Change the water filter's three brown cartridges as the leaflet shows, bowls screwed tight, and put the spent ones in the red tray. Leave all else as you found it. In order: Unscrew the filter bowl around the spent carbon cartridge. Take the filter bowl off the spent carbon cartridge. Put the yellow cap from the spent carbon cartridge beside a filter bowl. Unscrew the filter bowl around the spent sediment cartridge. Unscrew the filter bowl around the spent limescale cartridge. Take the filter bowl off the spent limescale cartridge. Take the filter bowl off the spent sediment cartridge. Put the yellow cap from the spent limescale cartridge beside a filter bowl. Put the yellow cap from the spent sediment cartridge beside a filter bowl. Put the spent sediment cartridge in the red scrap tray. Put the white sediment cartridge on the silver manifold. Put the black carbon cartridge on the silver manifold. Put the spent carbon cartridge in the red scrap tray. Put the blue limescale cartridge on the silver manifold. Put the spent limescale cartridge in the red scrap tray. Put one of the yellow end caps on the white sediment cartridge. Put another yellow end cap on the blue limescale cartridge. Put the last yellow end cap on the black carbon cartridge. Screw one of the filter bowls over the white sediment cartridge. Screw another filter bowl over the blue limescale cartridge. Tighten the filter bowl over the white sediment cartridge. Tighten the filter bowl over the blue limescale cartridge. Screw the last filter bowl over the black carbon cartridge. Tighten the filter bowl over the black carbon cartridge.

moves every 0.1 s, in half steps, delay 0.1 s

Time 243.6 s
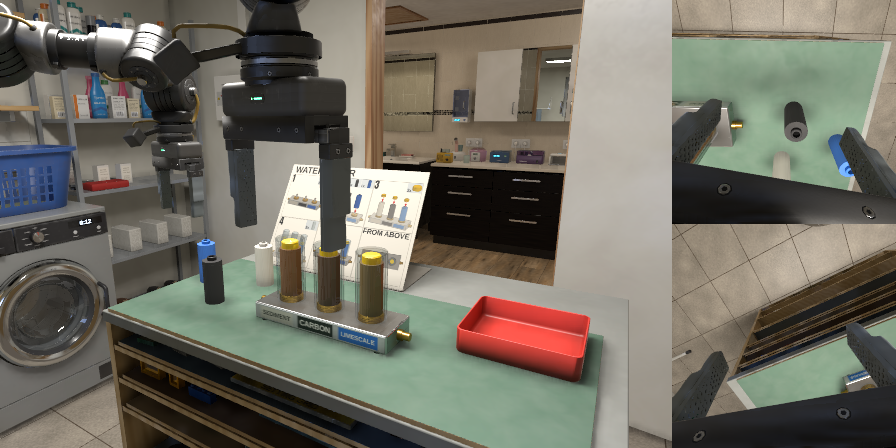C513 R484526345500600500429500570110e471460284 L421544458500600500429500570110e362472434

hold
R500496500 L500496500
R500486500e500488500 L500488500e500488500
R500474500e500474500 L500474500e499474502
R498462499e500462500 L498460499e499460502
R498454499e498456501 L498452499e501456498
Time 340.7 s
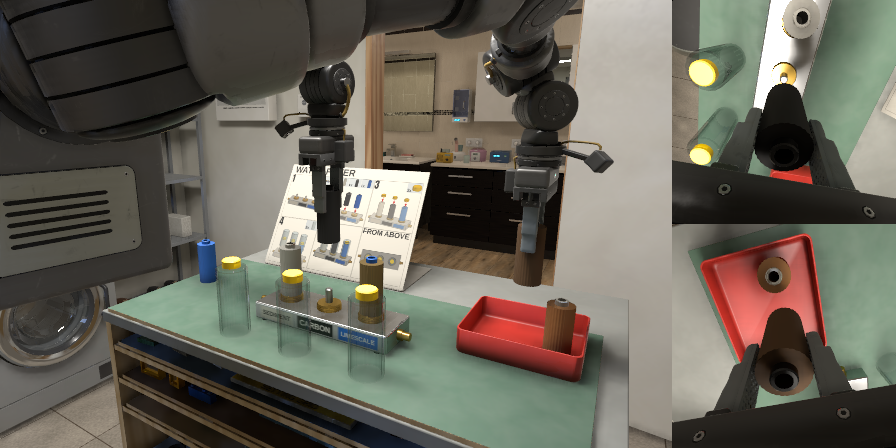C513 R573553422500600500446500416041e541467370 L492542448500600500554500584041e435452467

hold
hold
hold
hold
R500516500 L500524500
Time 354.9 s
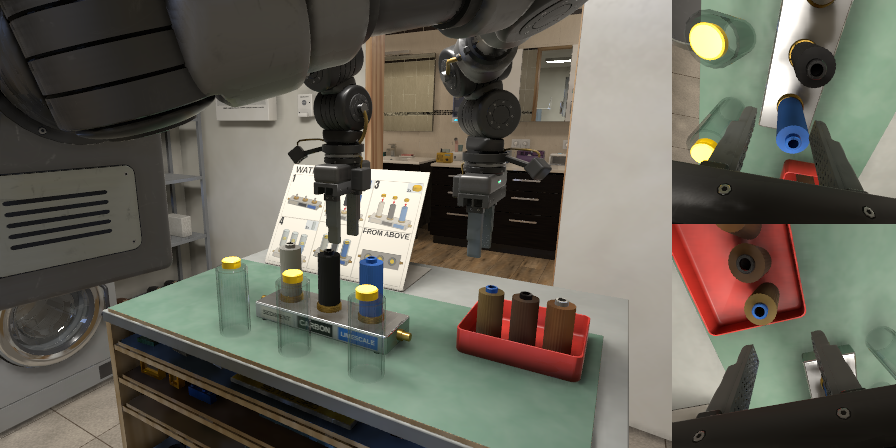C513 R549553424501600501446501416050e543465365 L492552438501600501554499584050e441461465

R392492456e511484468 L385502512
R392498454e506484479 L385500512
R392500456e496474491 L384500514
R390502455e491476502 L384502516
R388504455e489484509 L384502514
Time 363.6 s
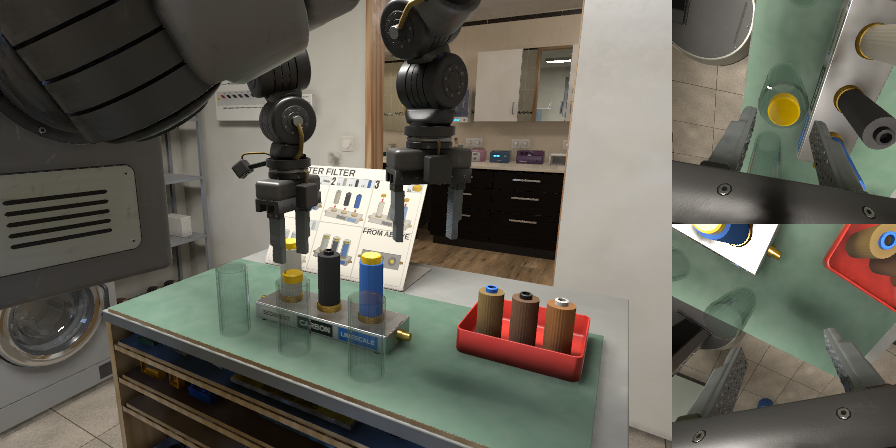C513 R527545408500600500598500518072e541447354 L476560426500600500554500584050e441468468

L500534500e506522500
L500516500
L498504499
hold
L500498500500500500473
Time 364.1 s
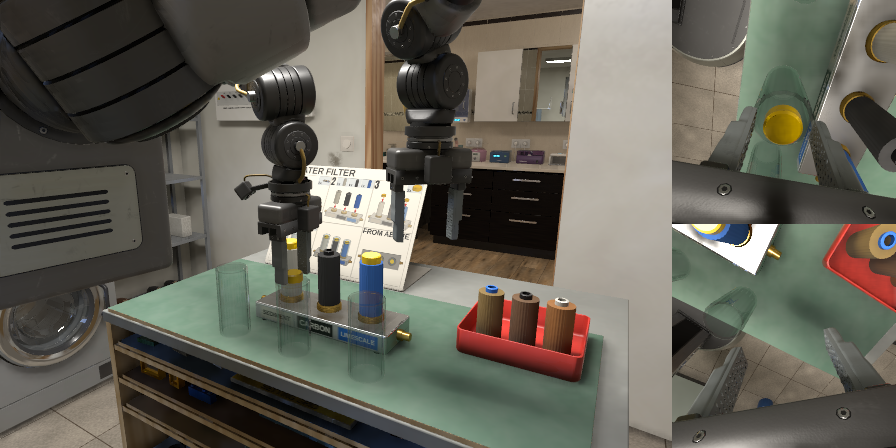C513 R527545408500600500598500518072e541447354 L477566426500600500554500584050e442471468

L500500500
L500500500
hold
hold
hold
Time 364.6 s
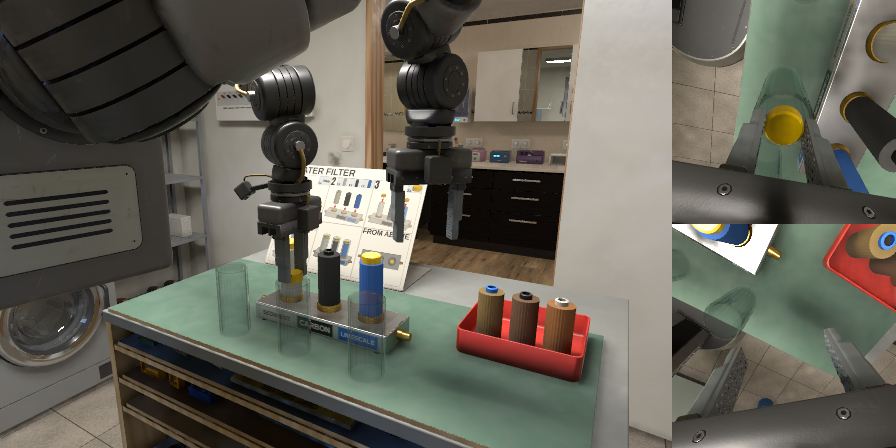C513 R527545408500600500598500518072e541447354 L477566426500600500554500584033e441471468

hold
hold
L501474502
L504450507
L517436529
L533442555
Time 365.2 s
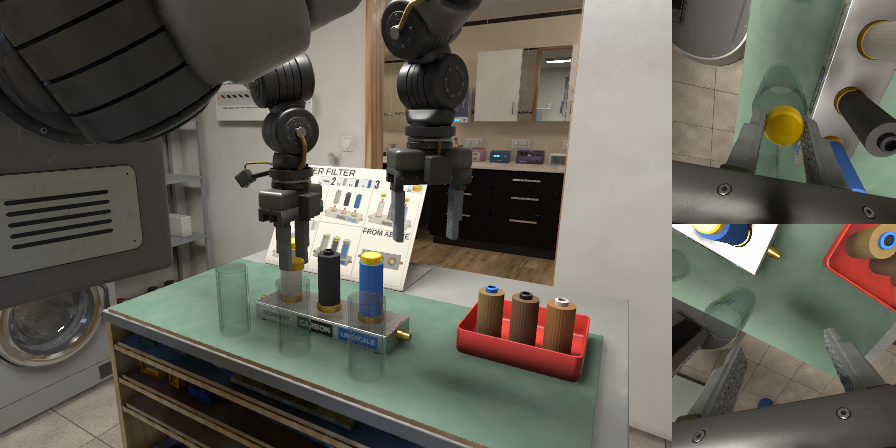C513 R527545408500600500598501518072e541447354 L478558428500600500554500584033e439465469

L549464578
L555488588e490488506
L549500578
L538498558
L519500530
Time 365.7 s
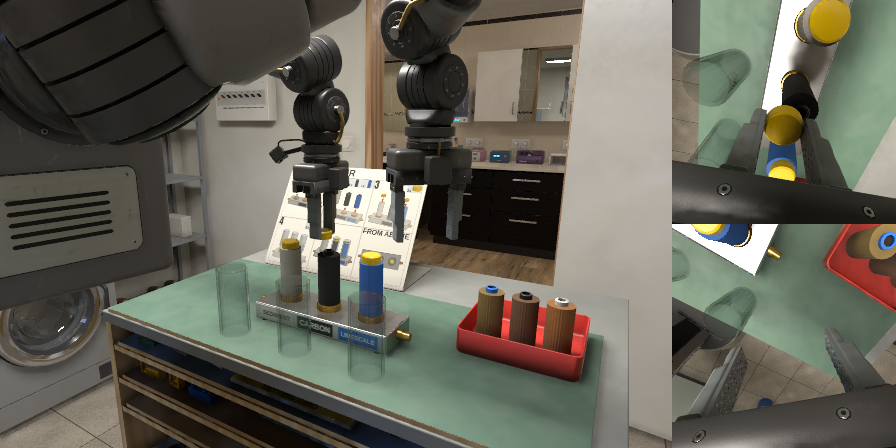C513 R528545408499600500598501518072e541447354 L490553447499600500554501584033e437462470

hold
hold
hold
L500524500
L500546500
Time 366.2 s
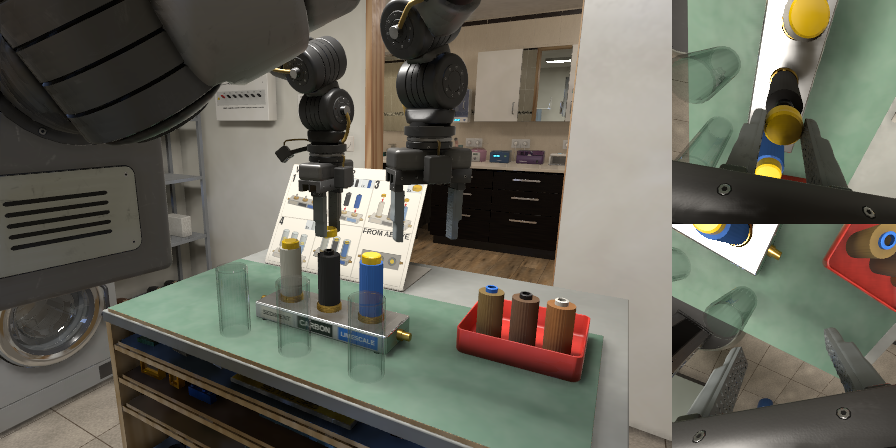C513 R527545408500600500598500518072e541447354 L491554449500600500554500584033e438463470

L500548500
L502534501500500500517
L500518500
hold
hold
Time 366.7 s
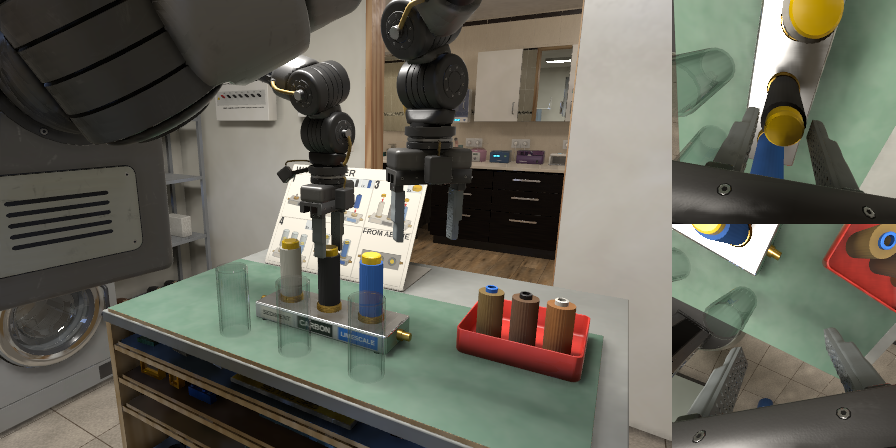C513 R528545408500600500598501518072e541447354 L491562448500600500554500584050e439469470

hold
hold
R500488500500486500500 L500476500500494500522
R496478499500468500500 L494452500500488500500
R480478499501448498500 L468442495501480498500
R461488498501436498500 L438452493500474500500e455464535
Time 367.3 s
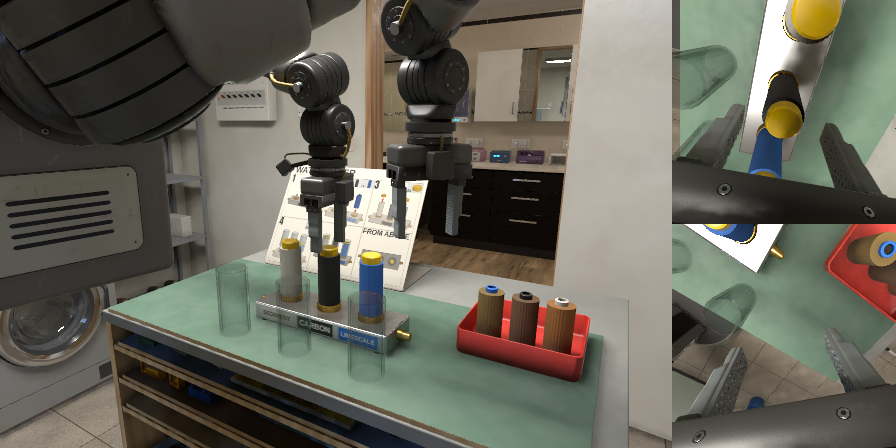C513 R527542408500600500594500533072e540444353 L490556449500600500549500587072e436464472

R443498497500430500500 L413472493500472500500e445464541
R432506498498426499500 L395490490500472500500e441466542
R432522498498426499500 L387502488498472501500e440482544
R437536497500428500500 L387502488498472501500e440490544
R451552497499428502500 L392504487498472501500
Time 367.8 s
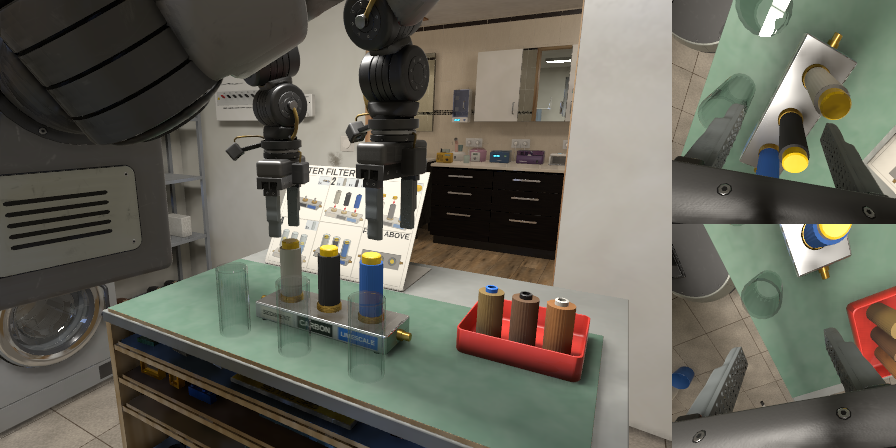C513 R512544407501600499555500584072e536443361 L466551446500600500525500597072e421458483

R469558498499430502500 L400508487499472502500
R486552498500442500500e501528527 L428522491499478502500
R494538498500458500500e499518518 L460534495499484502500
R501520498500478500500 L484528498
hold
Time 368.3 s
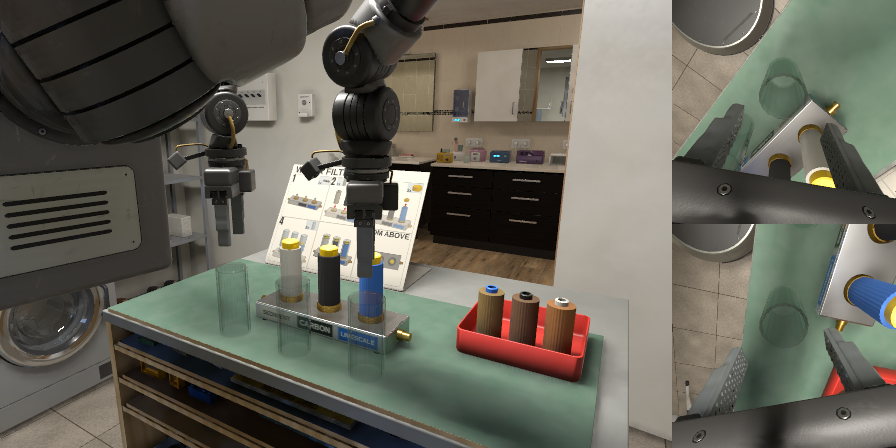C513 R506556406500600499507501600072e535449367 L447556444500600500506500600072e415461489

L499502498500500500500
R498498499500500500500 L499500498
hold
hold
hold
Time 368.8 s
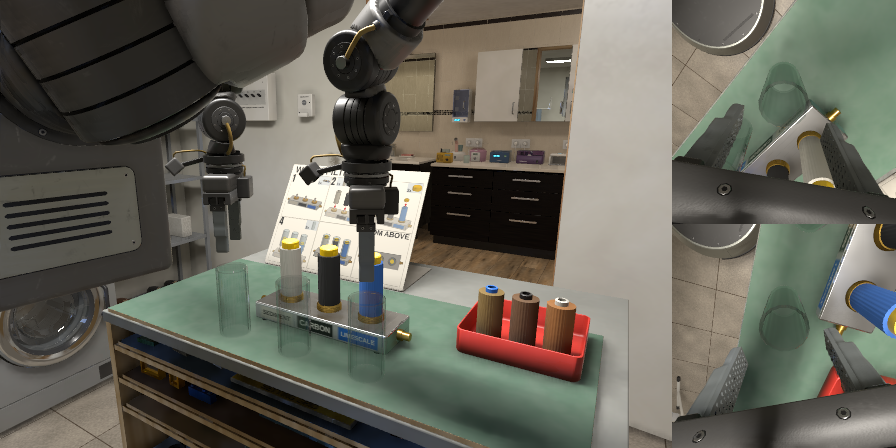C513 R506556406500600500506500600072e535449367 L447557444500600500506500600072e415461489

hold
R502500499 L502498501
hold
L500500500
hold
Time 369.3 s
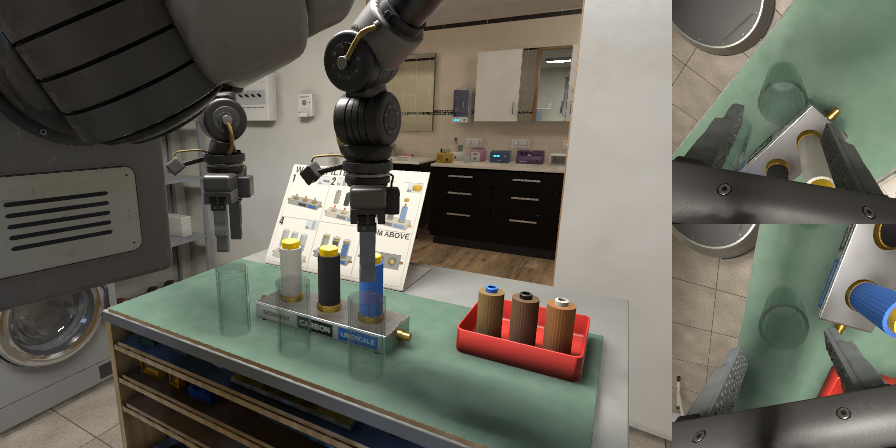C513 R506557406500600500506500600072e535449367 L447557444500600500506500600072e415461489

hold
R498524499 L500524500
R498550499 L501550498
R500578500e523578521 L500578500
R503592503e526594519 L499592502
R502584501 L500582500
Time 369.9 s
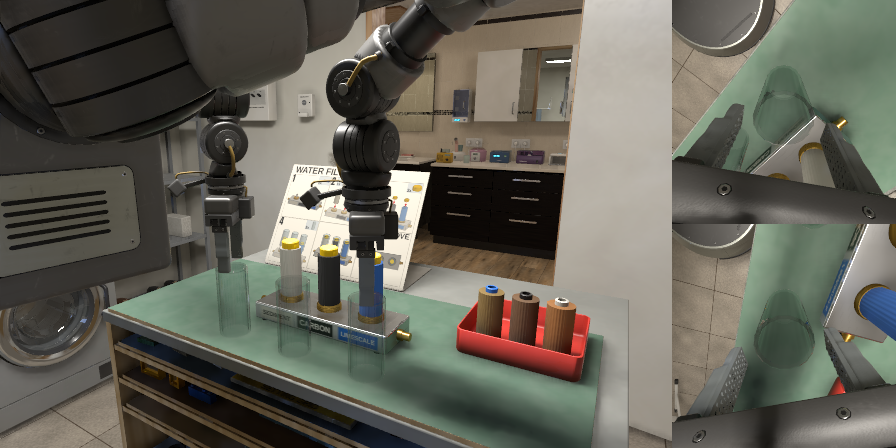C513 R506571407500600499506501600072e539463371 L447571444500600500506500600072e419474490

R501560498e512558508 L501558498
R497528497e508534502 L498528499
hold
L498500499
R500500500500500500475 L500500500500500500475
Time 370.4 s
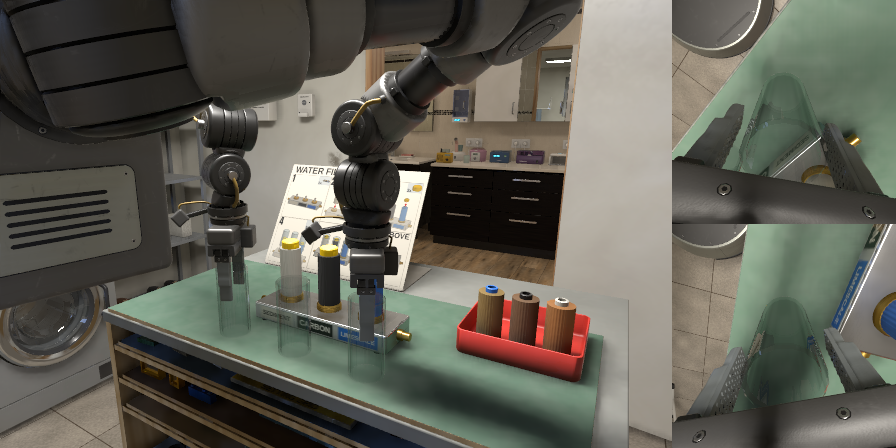C513 R506579406500600500506500600072e540472373 L447579444500600500506500600072e420481490

hold
L502500501
R500500500
hold
hold
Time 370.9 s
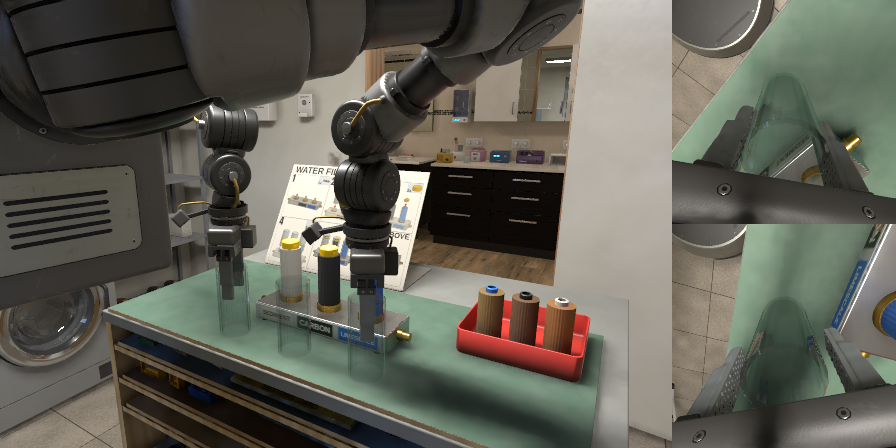C513 R506579406500600500506500600070e540472373 L447579444500600500506500600056e420481490

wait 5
L498500499
hold
hold
hold
R500472500500496500500 L498472499500496500500
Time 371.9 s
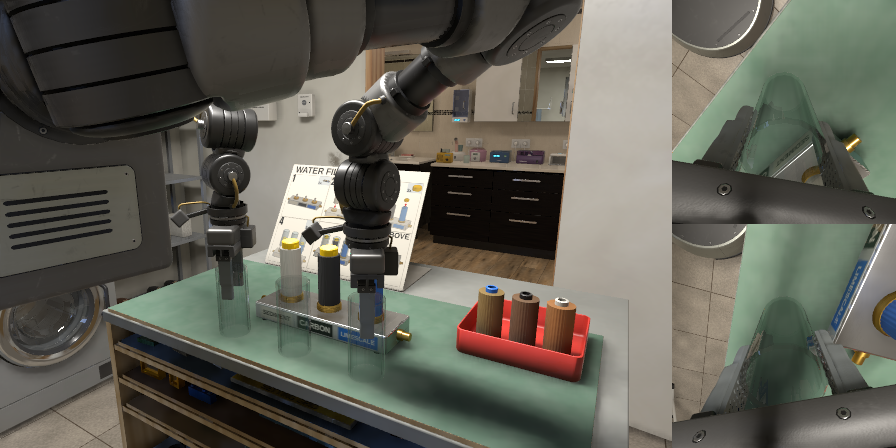C513 R506579406500600500506500600056e540472373 L447579444500600500506500600056e420481490

R500442500500492500500 L498442499500492500500e493444496
R498410499502488501500 L501410498500488500500
R497390497500484500500 L499390498500484500500
R498380499500482500500 L499380498500482500500
R499382502500484500500e480408461 L500382500500482500500
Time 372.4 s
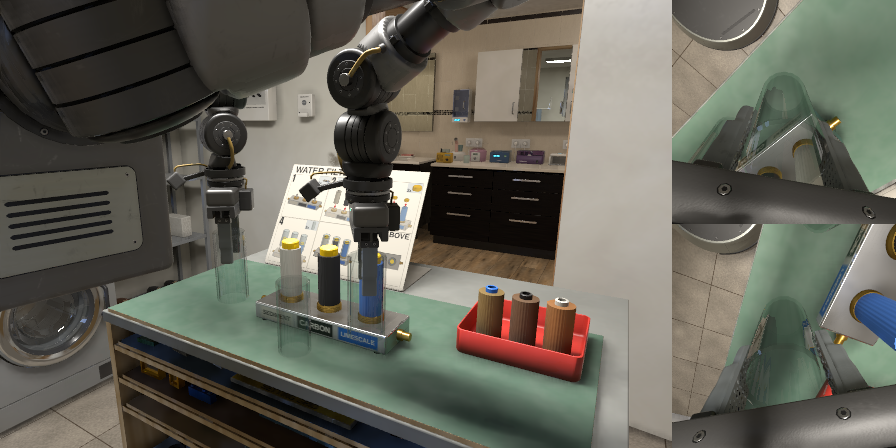C513 R506556406500600500494500600056e539454365 L447556444501600500494500600056e415461489

R501386511500484500500e472414465 L509384506499484502500
R504392524498482499500 L521392514499484502500
R507418556498482499500 L548418530500482500500e480446482
R513446589500482500500 L576448550500482500500e503472482
R515478610500484500500 L591480562500484500500e526492480
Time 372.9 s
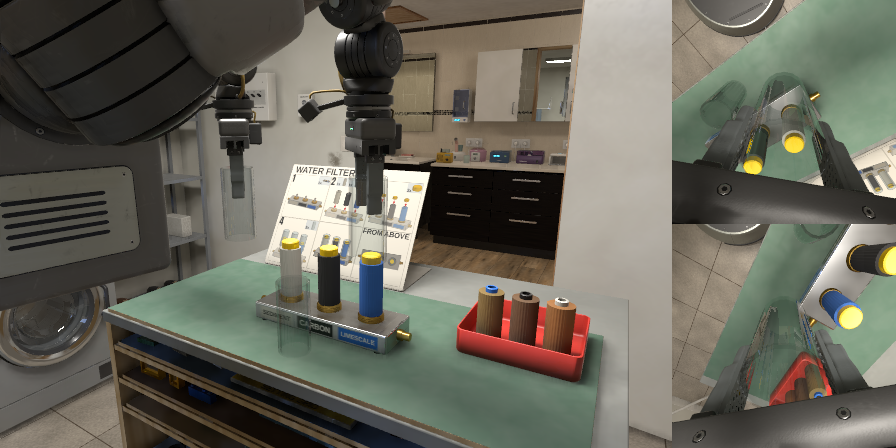C513 R507532417500600500478500598056e530438364 L456532449500600500478500598056e409445484

R519496613500484500500 L592498565500484500500e537490473
R513510589500486500500 L575510552501486498500e536496475
R508518554502490499500 L547516532502490499500e529508485
R502512523 L522512510e516510494
L506504500501498498500
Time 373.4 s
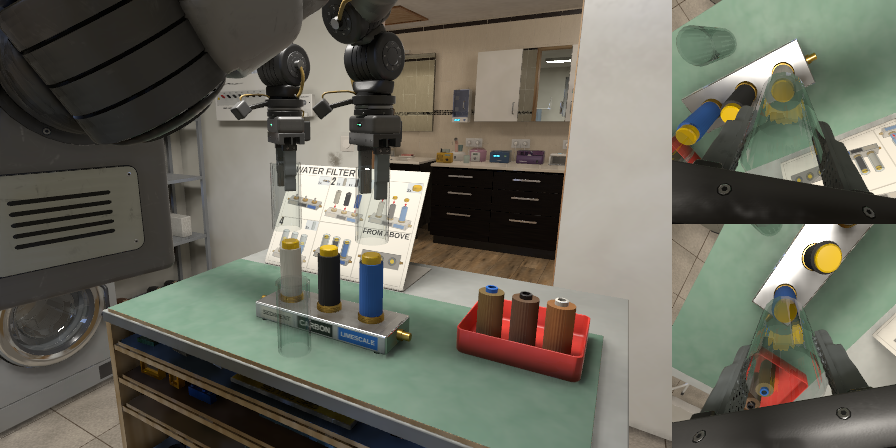C513 R510534437500600500469500595056e522442378 L472534461499600500468500595056e417445480

L501500498
hold
R500504500 L499504502
R500520500 L500520500
R500538500 L501538498
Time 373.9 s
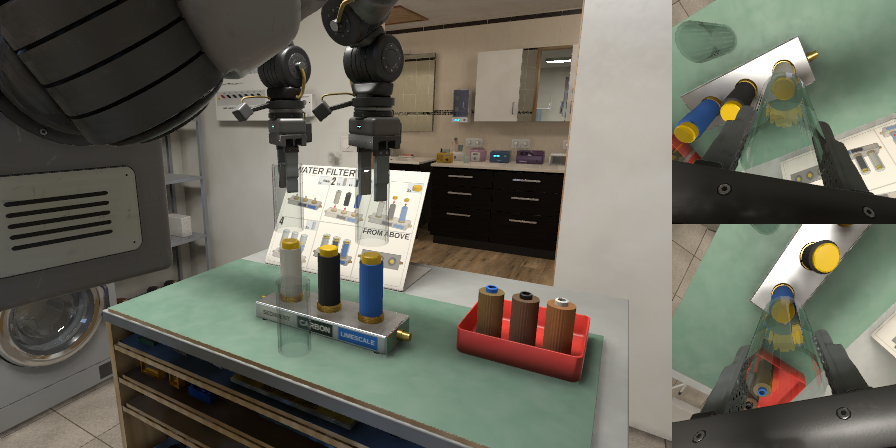C513 R510536436500600500469500595056e523443378 L472536461500600500468500595056e417446480

R500552500 L501550498
R500560500 L500558500
R500576500 L499576502
R500592500 L500594500e525558509
R500594500 L500594500
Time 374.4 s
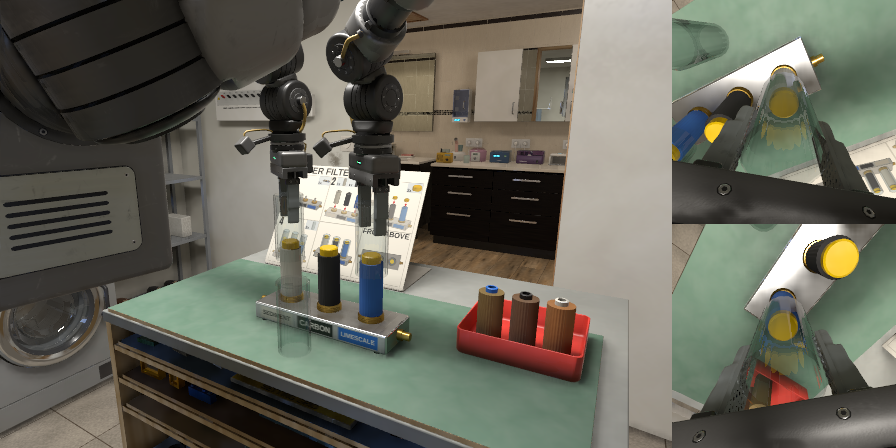C513 R510554437500600500469500595056e526455383 L472554461500600500468500595056e421458483

R500586500 L500584500
R501560498 L498560499
R499536498 L499536498
R498514499 L499514498
hold
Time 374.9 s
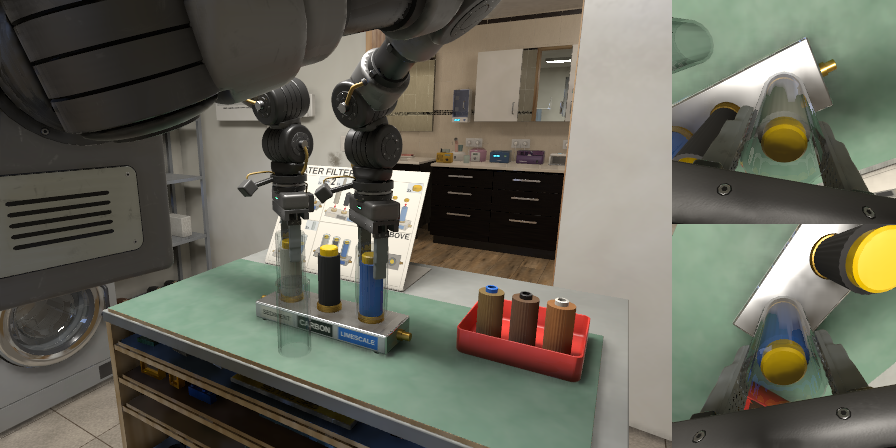C513 R510568436501600500469500595056e527464386 L472568460500600500468500595056e424468484

R500504500
hold
R500504500500506500500 L498504499500508500500
R500504500500546500500 L498504499500546500500
R500504500499588502500 L498504499500588500500e507484489
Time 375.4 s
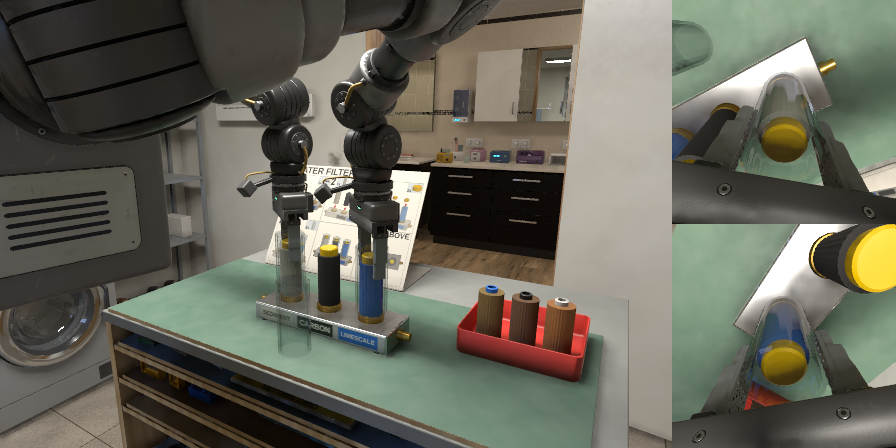C513 R510568436501600500481500598056e527465386 L472568460500600500481500598056e425468484

R500504500499610502500 L498504499500610500500
R500504500499616502500 L498504499500616500500e508476486
R500504500499618502500 L498504501500618500500
R499504502499616502500 L499504502500616500500
R499504502499614502500 L499504502500616500500e504494495
